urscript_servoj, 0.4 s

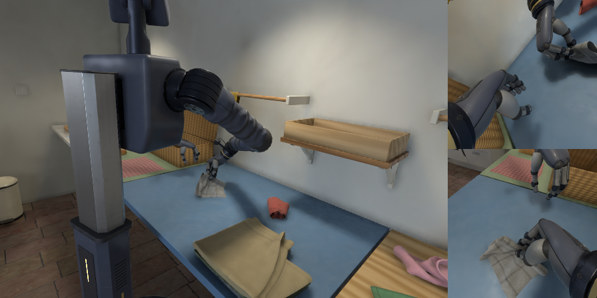R joints 58 16 -84 63 -80 61 152, 474 17 70, -48 -2 -88, 27 95 -17, 0, tips 15 33 124, 21 47 124, 5 47 125, -13 47 122, -27 49 109. L joints 76 53 -114 100 38 -15 43, 531 185 108, 11 -10 -99, -75 65 -15, 36, tips 15 -21 125, 21 -73 125, 4 -72 125, -13 -73 122, -27 -75 109. Torso joints 817. Base. Camera -486 -649 556, 82 50 -27, 53 -84 5
servoj([1.0082, 0.2745, -1.4582, 1.1005, -1.3955, 1.0583, 2.6504]) # right
rq_move(255) # right
set_thumb([0.015, 0.033, 0.124]) # right
set_index([0.021, 0.047, 0.124]) # right
set_middle([0.005, 0.047, 0.125]) # right
set_ring([-0.013, 0.047, 0.122]) # right
set_little([-0.027, 0.049, 0.109]) # right
servoj([1.3262, 0.9323, -1.9930, 1.7454, 0.6691, -0.2636, 0.7473]) # left
rq_move(159) # left
set_thumb([0.015, -0.021, 0.125]) # left
set_index([0.021, -0.073, 0.125]) # left
set_middle([0.004, -0.072, 0.125]) # left
set_ring([-0.013, -0.073, 0.122]) # left
set_little([-0.027, -0.075, 0.109]) # left
set_torso([0.817])
set_base([0.000, 0.000, 0.0000])

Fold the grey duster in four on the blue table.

servoj([0.9895, 0.2984, -1.4420, 1.1778, -1.5164, 1.0029, 2.7703]) # right
set_thumb([0.018, 0.062, 0.111]) # right
set_index([0.019, 0.031, 0.117]) # right
set_middle([0.005, 0.039, 0.120]) # right
set_little([-0.027, 0.050, 0.109]) # right
servoj([1.3312, 0.9340, -1.9953, 1.7497, 0.6724, -0.2658, 0.7462]) # left
set_index([0.021, -0.072, 0.125]) # left
set_torso([0.815])
set_base([0.000, 0.000, -0.0004])
